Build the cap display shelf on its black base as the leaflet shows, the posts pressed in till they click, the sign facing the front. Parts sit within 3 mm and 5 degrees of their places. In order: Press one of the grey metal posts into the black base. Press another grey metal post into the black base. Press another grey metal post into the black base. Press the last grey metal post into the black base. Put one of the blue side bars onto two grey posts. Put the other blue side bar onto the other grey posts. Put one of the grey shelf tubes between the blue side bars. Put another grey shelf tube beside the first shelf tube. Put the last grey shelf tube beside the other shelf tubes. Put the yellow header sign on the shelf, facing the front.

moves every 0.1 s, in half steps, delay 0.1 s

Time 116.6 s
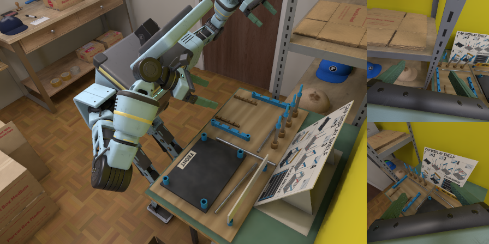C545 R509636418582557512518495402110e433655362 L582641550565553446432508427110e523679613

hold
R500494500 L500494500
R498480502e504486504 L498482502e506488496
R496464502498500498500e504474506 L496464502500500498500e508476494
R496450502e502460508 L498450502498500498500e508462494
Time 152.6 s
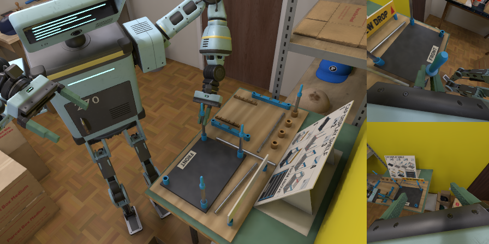C545 R423608368578557474472495404110e327629360 L498702450470570435409500543013e517599529

L500520500
L500522500
L500522500
L500520500
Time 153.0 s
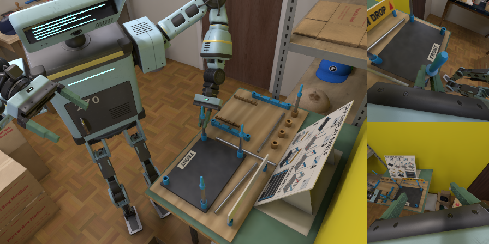C545 R423608368578557474472495404110e327629360 L498706450470570435409500543013e520604529

L500518500e508516496
L500520500
L500524500
L500526500
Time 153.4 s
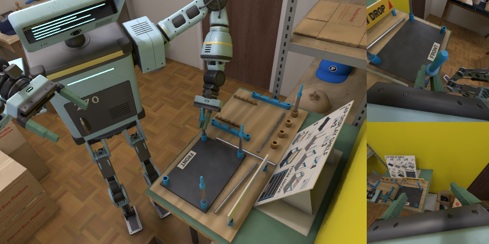C545 R423608368578557474472495404110e327630360 L498707449469569435410500543013e521606529

L500528502
L500526502
hold
hold
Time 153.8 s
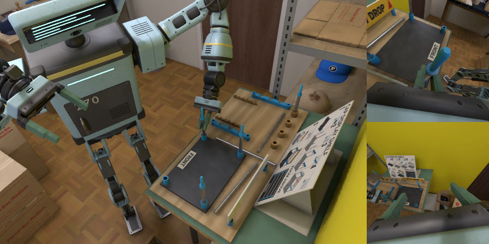C545 R423608368578557474472495404110e327630360 L498708449469569434410500543013e521608529

L500512502
L500504502
L500498502
L500494502
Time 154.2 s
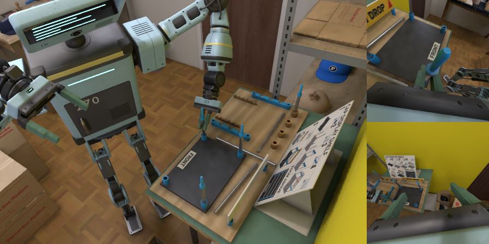C545 R423608367578557474472495404110e328630360 L498708449469569435410500543013e521607529

L500492500
hold
hold
hold
L498500500
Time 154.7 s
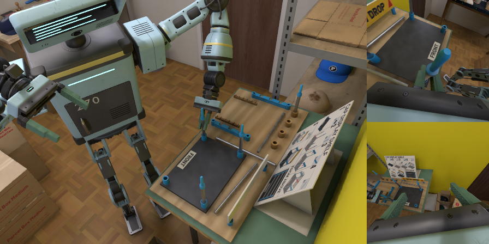C545 R423608368578557474472495404110e328629360 L498708449470570435410500543013e521607529

hold
hold
hold
L500500500
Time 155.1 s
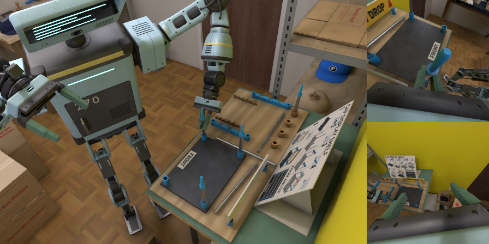C545 R423608368578557474472495404110e328629360 L498708449470570435410500543013e521607529

hold
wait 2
L500500500500500500519
hold
hold
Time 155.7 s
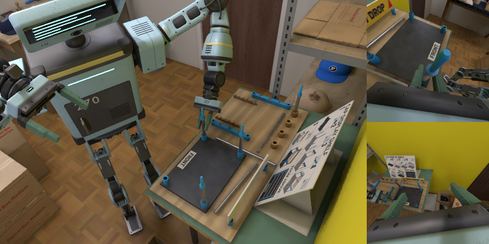C545 R423608368578557474472495404110e328629360 L498708449469570435410500543030e521607529

hold
hold
L504486512
L512462530
L520456536500492500503
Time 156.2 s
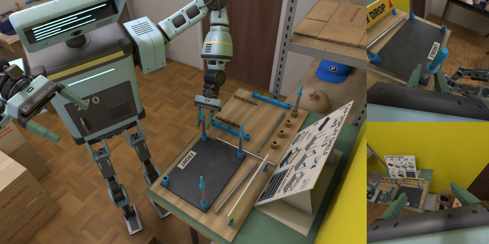C545 R423608368578557474472495404110e328630360 L499706451469570435410500543032e520605529

L524466530500478500500
L540480524500470500500
L562494522500466500500
L582502522502464500500
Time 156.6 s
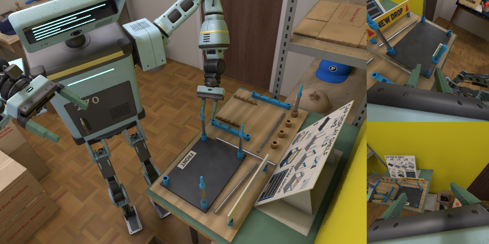C545 R423608368578557474472495404110e327630360 L506700458481570431404500527035e513596535

L594504522500464500500e490508526
L600504524500464500500e494510524
L602504526500464500500e496510518
L602502528500464500500e498510514
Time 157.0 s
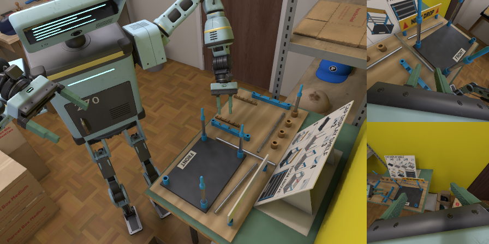C545 R423608368578557474472495404110e328630360 L527700463500570429400500500035e511597540

L600504528500464500500
L602502528500464498500
L602504528500464500500
L602504530500464500500
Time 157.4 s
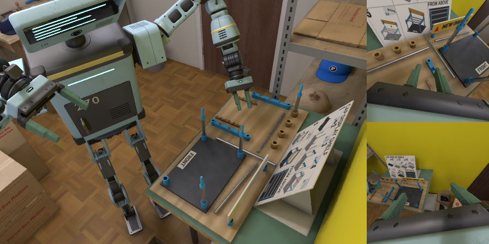C545 R423608368578557474472495404110e328630360 L549701469519570431404500473035e511600542

L600504530502464500500
L602502530502464500500
L602502530500464498500
L600502530500464498500e512536508
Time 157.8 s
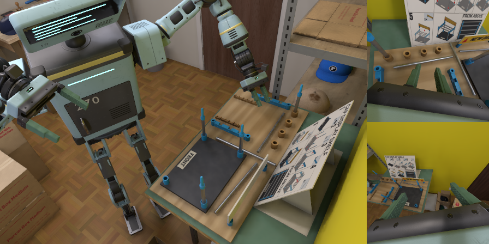C545 R423608368578557474472495404110e328630360 L571702475536570439414499449035e514603541

L600502532500464500500
L602502532500464500500
L600504532502464500500
L584502526500468500500
